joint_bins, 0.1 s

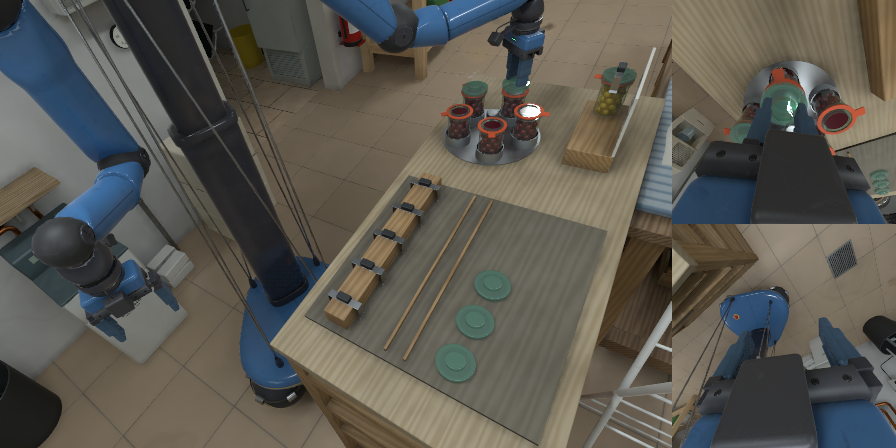R joints 17 -16 128 0 -112 -17, 315 -288 135, 0 0 -100, 0 -100 0, 94. L joints 74 34 64 0 -98 0, 230 748 137, 0 0 -100, 96 -27 0, 34. Torso joints 830. Base. Camera 871 -75 719, -65 23 -73, 51 84 -19

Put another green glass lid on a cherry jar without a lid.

128 128 128 128 128 128 255 128 128 125 128 130 128 1 128 128 128 128
